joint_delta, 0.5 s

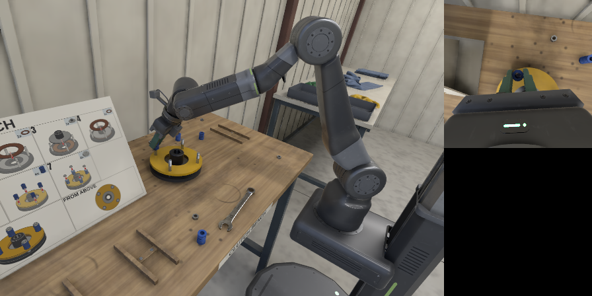R joints -34 42 75 -15 38 -150, 655 281 89, 44 10 -89, 23 -97 0, 22. Torso joints 411. Base. Camera 71 816 536, 45 -75 -49, -81 -57 13

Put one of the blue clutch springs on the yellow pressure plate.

R500519517486465517479 B500500500
